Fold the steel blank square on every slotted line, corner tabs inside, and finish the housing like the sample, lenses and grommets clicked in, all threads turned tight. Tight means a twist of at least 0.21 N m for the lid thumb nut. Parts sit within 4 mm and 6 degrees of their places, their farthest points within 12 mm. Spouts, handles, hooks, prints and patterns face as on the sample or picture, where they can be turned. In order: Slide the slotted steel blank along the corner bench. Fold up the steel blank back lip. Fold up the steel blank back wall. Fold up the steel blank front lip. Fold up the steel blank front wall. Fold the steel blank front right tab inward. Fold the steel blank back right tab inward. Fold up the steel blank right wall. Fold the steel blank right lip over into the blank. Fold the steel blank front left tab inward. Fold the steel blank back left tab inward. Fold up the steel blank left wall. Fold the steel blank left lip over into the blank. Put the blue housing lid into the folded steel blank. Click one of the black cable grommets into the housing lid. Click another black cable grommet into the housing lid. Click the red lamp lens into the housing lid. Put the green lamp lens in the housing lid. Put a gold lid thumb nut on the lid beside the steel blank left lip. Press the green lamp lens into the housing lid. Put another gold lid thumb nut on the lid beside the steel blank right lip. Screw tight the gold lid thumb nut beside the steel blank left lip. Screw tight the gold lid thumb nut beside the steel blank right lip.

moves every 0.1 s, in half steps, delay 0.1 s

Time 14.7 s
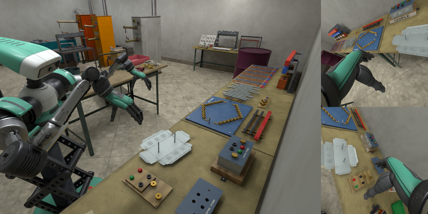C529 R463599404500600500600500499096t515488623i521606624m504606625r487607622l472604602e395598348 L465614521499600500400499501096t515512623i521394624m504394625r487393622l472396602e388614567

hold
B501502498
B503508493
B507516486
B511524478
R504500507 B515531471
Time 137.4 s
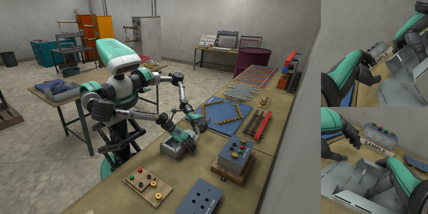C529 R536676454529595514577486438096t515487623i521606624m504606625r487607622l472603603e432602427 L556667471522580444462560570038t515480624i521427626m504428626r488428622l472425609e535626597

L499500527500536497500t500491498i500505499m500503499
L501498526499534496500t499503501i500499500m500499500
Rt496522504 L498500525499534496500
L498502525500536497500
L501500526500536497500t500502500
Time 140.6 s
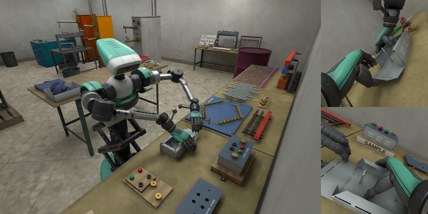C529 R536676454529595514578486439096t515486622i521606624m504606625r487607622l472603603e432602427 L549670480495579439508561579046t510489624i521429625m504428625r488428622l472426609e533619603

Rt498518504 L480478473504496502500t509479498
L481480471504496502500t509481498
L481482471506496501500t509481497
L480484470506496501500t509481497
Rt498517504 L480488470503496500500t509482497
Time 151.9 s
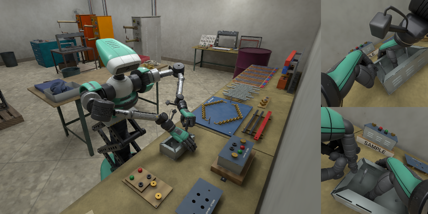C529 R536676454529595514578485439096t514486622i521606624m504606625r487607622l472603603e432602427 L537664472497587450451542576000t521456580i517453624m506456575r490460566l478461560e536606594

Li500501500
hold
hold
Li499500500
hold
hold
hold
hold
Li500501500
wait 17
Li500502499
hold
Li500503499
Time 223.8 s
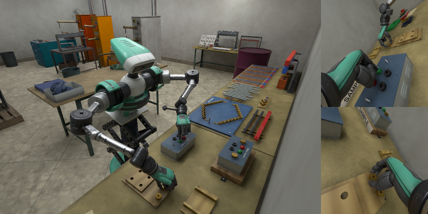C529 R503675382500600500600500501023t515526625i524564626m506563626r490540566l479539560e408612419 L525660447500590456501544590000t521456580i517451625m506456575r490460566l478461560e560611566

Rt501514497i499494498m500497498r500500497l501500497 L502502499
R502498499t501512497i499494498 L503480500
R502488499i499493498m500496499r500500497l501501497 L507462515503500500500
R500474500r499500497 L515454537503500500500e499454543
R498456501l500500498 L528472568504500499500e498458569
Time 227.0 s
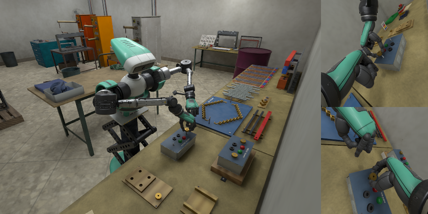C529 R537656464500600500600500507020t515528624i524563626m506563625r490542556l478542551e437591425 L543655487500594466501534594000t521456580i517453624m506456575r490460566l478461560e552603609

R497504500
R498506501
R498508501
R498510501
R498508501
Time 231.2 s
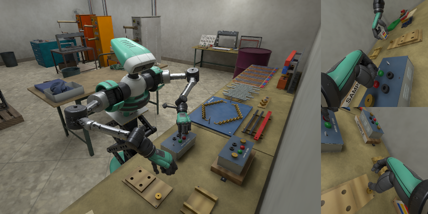C529 R499653381500600500600500502038t515521624i524573626m506574625r490540566l478539560e403605420 L525656447500591458501542591000t521456580i517453624m506456575r490460566l478461560e559607566

R474562441
R486576470
R497566490
R500538500
hold
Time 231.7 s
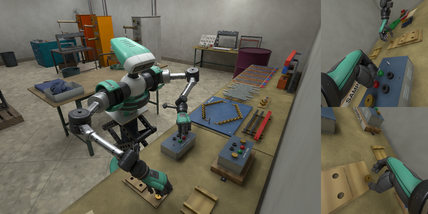C529 R495668370500600501600500501038t515521624i524573626m506574625r490540566l478539560e407610419 L525656447500591458501542591000t521456580i517453624m506456575r490460566l478461560e559607566

hold
hold
hold
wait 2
L500508500
L500518500
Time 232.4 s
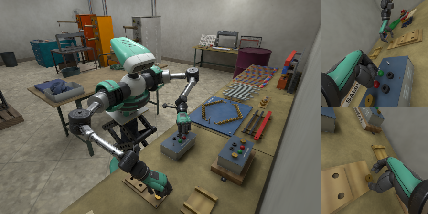C529 R495669370500600500600500501038t515521624i524573626m506574625r490540566l478539560e406611419 L525656447500591458501542591000t521456580i517453624m506456575r490460566l478461560e559607566

L500522500
L500518500
L500516500
L501522502
L501528502
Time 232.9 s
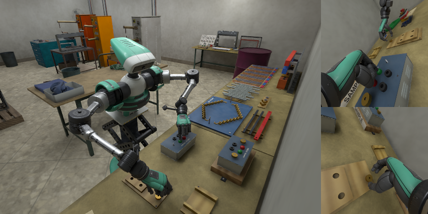C529 R494668371500600500600500501038t515521624i524573626m506574625r490540566l478539560e406611419 L525659447500590457501543590000t521456580i517452624m506456575r490460566l478461560e559610566

L502534499
L504534499
hold
L504532502
L501532502
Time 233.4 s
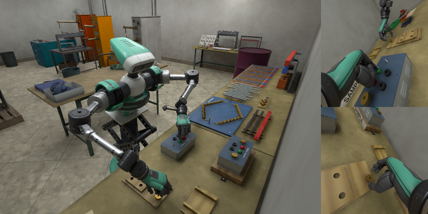C529 R494668371500600500600500501038t515521624i524573626m506574625r490540566l478539560e406611419 L525660447500590456502544590000t521456580i517450625m506456575r490460566l478461560e559612567

L500532500
L499530496
L499530493i501503499
L502532493i501504499
hold
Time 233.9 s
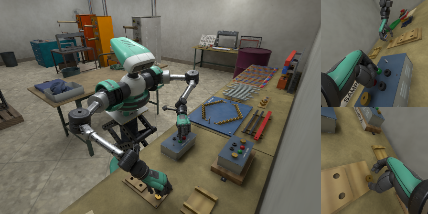C529 R494668371500600500600500501038t515521624i524573626m506574625r490540566l478539560e407611419 L525660447500590456501544590000t521456580i517452625m506456575r490460566l478461560e560612567

L503528500
L501516502
L502500499
L502484499i500504499
L500474500e498470501
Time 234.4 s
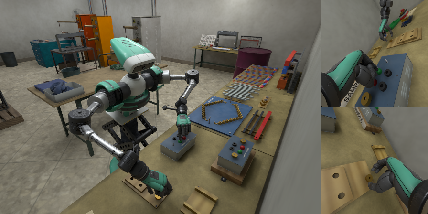C529 R494669370500600500600500501038t515521624i524573626m506574625r490540566l478539560e406611419 L525659447500591458501542591000t521456580i518452625m506456575r490460566l478461560e559611567

L498478501
Li500499500
L500498500
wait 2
Li499496502
hold
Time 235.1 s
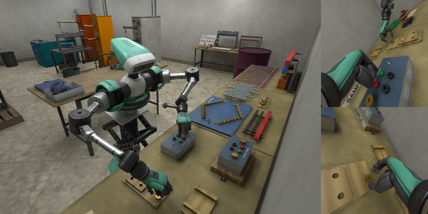C529 R495669370500600500600500501038t515521624i524573626m506574625r490540566l478539560e406611419 L525656447500591458501542591000t521456580i518455623m506456575r490460566l478461560e559607566

Li500498501
hold
hold
L502484506503500500500
L509470514510502499500
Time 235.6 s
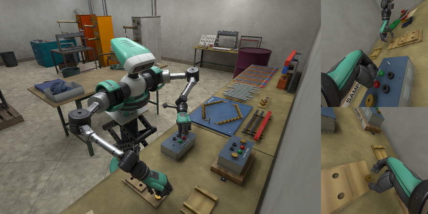C529 R495669370500600500600500501038t515521624i524573626m506574625r490540566l478539560e406611419 L525656447500591458501542591000t521456580i518452625m506456575r490460566l478461560e559607566

L516472526520504499500
L521486535528506500500
L525494539531506500500
L528496539533506499500e484452506
L526498538533506499500e491474505
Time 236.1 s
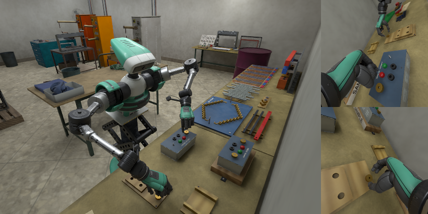C529 R495669370500600500600500501038t515521624i524573626m506574625r490540566l478539560e406611419 L531652456499598478505522597000t521456580i518452625m506456575r490460566l478461560e556591569

L521498535530506498500e495486504
L517500530523504499500
L512498521517504499500
L506500513
L501498504
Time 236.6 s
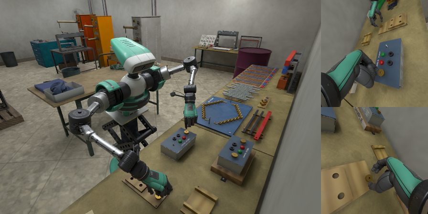C529 R495669370500600500600500501038t515521624i524573626m506574625r490540566l478539560e406611419 L536652464500600499510501599000t521456580i518452625m506456575r490460566l478461560e555588570

L498500501501500502500
hold
L500500500
Li499499500
Lt500500507i499491502m500500503
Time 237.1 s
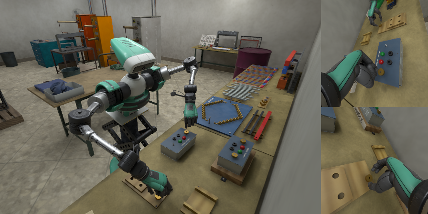C529 R495669370500600500600500501038t515521624i524573626m506574625r490540566l478539560e406611419 L536652464500600500510500599000t521456580i518452624m506456575r490460566l478461560e555588570

Lt498508529i500473505m499497520
Lt496532542i501456502m498477541
Lt495550533i506457498m500446544l501500500
Lt497544514i505474497m501449527
Li505485496m502467507
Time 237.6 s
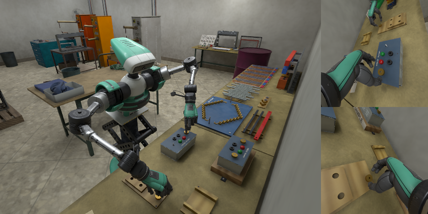C529 R495669370500600500600500501038t515521624i524573626m506574625r490540566l478539560e406611419 L536652464500600500510500599068t516495626i520404627m505419624r490460566l478461560e555588570

Lt499511498m501483500
hold
hold
R500514500 L500500500t500494501i501500500m500503500
R500530500 Lt500488502i501506500m500509500
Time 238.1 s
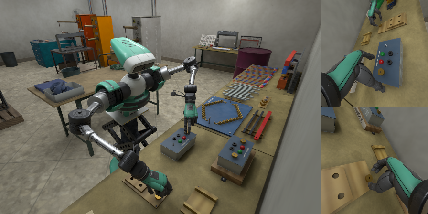C529 R495669370500600500600500501038t515521624i524573626m506574625r490540566l478539560e406611419 L536652464500600500510500599096t515512623i523399626m506394626r490460566l478461560e555588570

R500536500 L500502500t500485501i500509500m500511500
R500530500 Lt500488500i500508499m500511500
R500516500 L498502501t500491499i500508499m500511499
Lt500490500i500510500m500511500
R498500501 Lt500487500i500511500m500512500
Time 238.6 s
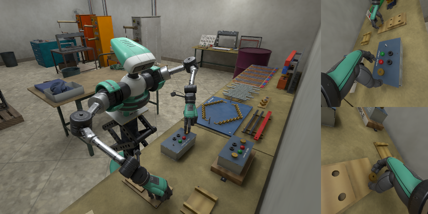C529 R495676370500600500600500501038t515521624i524573626m506574625r490540566l478539560e407613419 L535652464500600500510500599066t515492624i524412625m506411625r490460566l478461560e555588570

Rt500503500i500496500m500498500 Lt500488500i500511500m500512500
Rt500508500i500491500m500492500 Lt500491500i500511500m500512500
Rt500512500i500488500m500488500 L500500500t500498499i500502499m500502499r500500499l500500499
R500500500i500493500m500490500 Lt500501500i500502500m500501500r500500499l501500500
Rt500499500i499498499m500495500 Lt500501500i500501500m500501500r500501500
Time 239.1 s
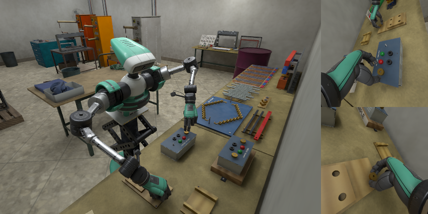C529 R495676370500600500600500501022t515528625i524565626m507565626r490540566l478539560e407613419 L536652464500600500510500599039t515479624i524425625m506425625r490460566l478461559e555588570

Rt501503499i499496499m500499499 L500500500t500496500i500505500m500504500r500500499l500500499
Rt501509497i499495498m500498498r500501498l501500498 Lt500499500i500502500m500502500r500500501l500500501
Rt501514496i499494498m499497498r500500497 Lt500498500i500501500m500501500l500500501
Rm499496498r500500497l501500497 Lt500494499i500503499m500503499r500500499l500500499
Rt501511497i499493498m500495498r500500497 L500500500t500499500i500501500m500501500r500500499l500500499
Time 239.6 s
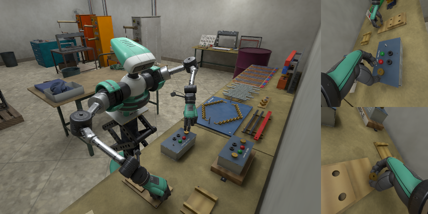C529 R495676370500600500600500501020t515529624i524564625m506565625r490540564l479539558e407613419 L536652464500600500510500599035t515478624i524429625m506428625r490460566l479461560e555588570

Rt501507499i499495499m500496499r500500497l500500498 L500502500t500501500i500499500r500499500
Rr500500497l500500498 Lr500500501
Rr500500497l500500498 Ll501500501
Rt501508498r500501497l500501498 L500502500
R500498500
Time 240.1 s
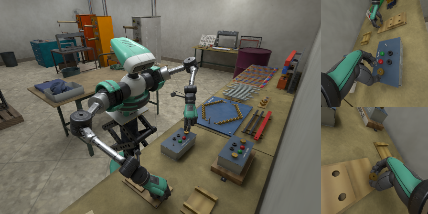C529 R495676370500600500600500501021t514528624i524564626m506564625r490540559l479540554e407613419 L536653464500600500510500599034t515477624i524428625m506429625r490460566l479461560e555588570

R500490500r500501498l500501498 L500502500
R500476500
R498462501e496482501 L498502501
R500450503r500502499l500501499
R500428503
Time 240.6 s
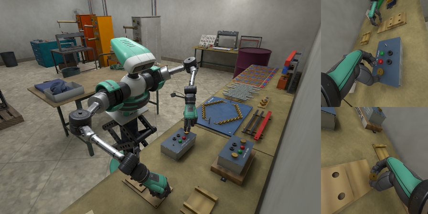C529 R495670370500600500600500501021t514528624i524564626m506564625r490541557l478541552e407612419 L536653464500600500510500599034t515477624i524428625m506429625r490460566l479461560e555589570

R502412509 L500500500
R512418537 L500502500
R521438569500498500500
R526468590t501510497m500496498e475484505 L500502503
R528490599500498500500t501511497i499494498m500495498e478486505
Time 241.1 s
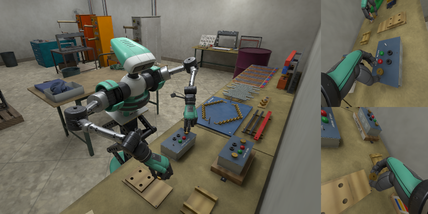C529 R498652380500600500600500501021t514528624i524563626m506564625r490543556l478542551e403607420 L536654464500600500510500599034t515477624i524428625m506429625r490460566l479461560e555589570

R529502603501496502500 L500502500
R530502605t501511497
R533502605500496500500 L500502500
R530500605
R530500605e514488501
